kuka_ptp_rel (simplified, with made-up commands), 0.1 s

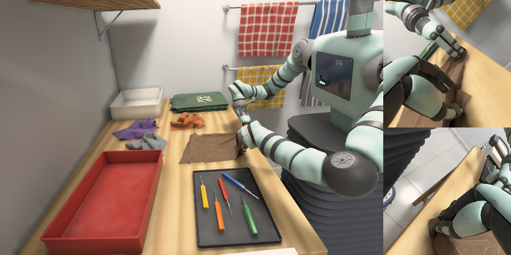R joints 20 43 -21 124 103 -99 -14, 347 -154 798, 0 0 -100, -3 100 0, 0, tips 12 34 105, 18 41 105, 4 40 105. L joints 56 41 -68 107 91 -36 -20, 392 -42 799, 1 -34 -94, -2 94 -34, 28, tips 11 -20 105, 18 -61 105, 3 -61 105. Torso joints 210. Base. Camera 619 715 1258, -4 -90 -43, -100 6 -5

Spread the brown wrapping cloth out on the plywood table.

L: PTP_REL {A1 -0.63, A2 0.96, A3 0.01, A4 1.18, A5 -0.47, A6 0.22, A7 0.14}
L: GRIP(34.7)
